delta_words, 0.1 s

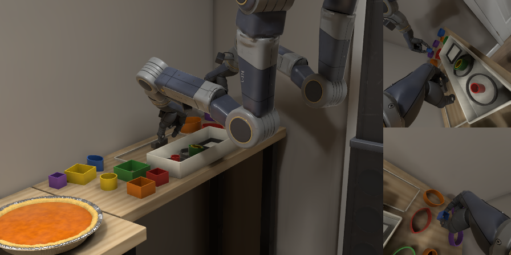R 73 520 1866, 0 100 1, -74 0 67, 9, tips 15 29 124, 16 61 126, 7 45 64, -10 41 57, -22 41 52. L -67 536 1594, -26 94 22, -63 1 -78, 23, tips 15 -21 125, 15 -73 125, 7 -44 74, -10 -40 66, -21 -39 59. Base. Camera 611, 0 31 95, 100 1 0

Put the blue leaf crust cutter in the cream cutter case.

R left 3 down 1 near 40 ccw 1 close 9t501511497i502489497m500501498r499500500l500501499 L left 50 near 13 cw 1 close 1t500500500i500500500m500500500r500500500l501500499 B500500500
